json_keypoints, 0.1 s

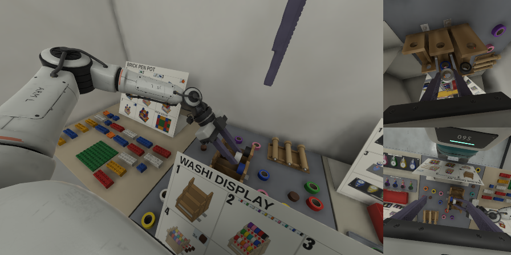R 372 -28 454, 0 0 -100, 0 100 0, 128. L 477 58 142, 5 -70 -72, 100 -1 8, 41. Base. Camera 144 44 514, 67 39 -63, 51 -86 0
{"right": {"points": [371.7, -28.2, 574.0, 371.7, -102.2, 454.0, 371.7, 45.8, 454.0]}, "left": {"points": [470.8, 141.3, 227.4, 507.4, 57.4, 144.0, 446.4, 58.2, 139.0]}, "base": [0.0, 0.0, 0.000]}

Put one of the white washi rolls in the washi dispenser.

{"right": {"points": [371.6, -28.4, 574.0, 371.6, -102.4, 454.0, 371.7, 45.6, 454.1]}, "left": {"points": [470.0, 140.5, 209.7, 504.6, 56.8, 125.9, 447.5, 57.6, 121.1]}, "base": [0.1, 0.1, 0.000]}
